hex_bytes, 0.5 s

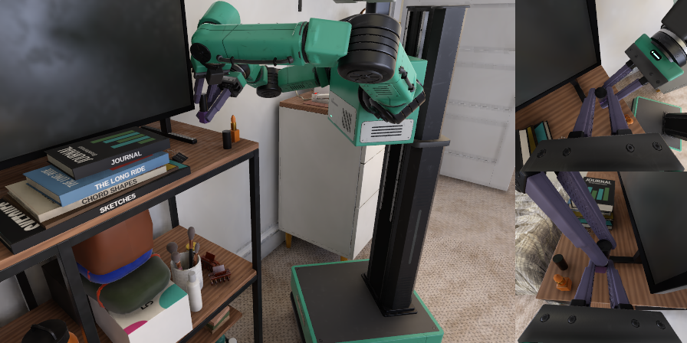R -139 250 872, -50 59 -63, -78 0 63, 20. L -140 204 870, -29 75 59, 89 0 45, 20. Camera 1219, -1 43 90, 100 2 0

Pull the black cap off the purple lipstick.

8008008008078047DDD998428047A6800800800D8F
